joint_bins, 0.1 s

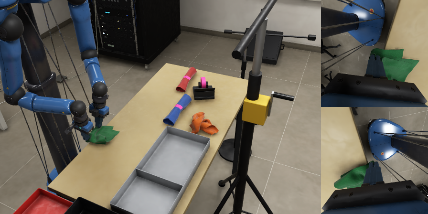R joints -16 -22 110 10 -93 -73, 257 -125 28, -13 13 -98, -99 0 13, 2. L joints -44 -11 101 12 -90 -45, 255 -15 28, -14 -14 -98, 99 1 -14, 3. Torso joints 842. Base. Camera 1252 -1037 1165, -40 69 -60, 88 47 -6

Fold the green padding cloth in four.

128 128 129 128 128 128 11 128 128 129 128 128 128 2 128 128 128 128
